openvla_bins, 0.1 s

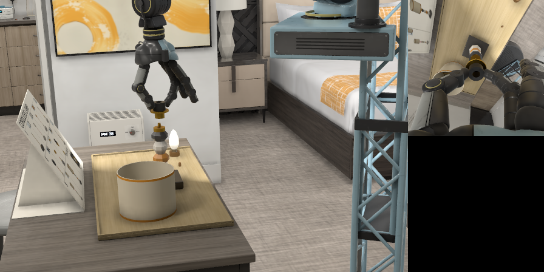R -128 -100 1838, 5 95 30, 85 -20 49, 28, tips 0 -27 175, 30 101 174, 0 25 177, -30 98 175. Camera 683, -3 -96 -28

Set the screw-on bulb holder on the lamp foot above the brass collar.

128 131 129 128 128 128 23 128 128 128 128 128 128 128 128 128 128 128 128
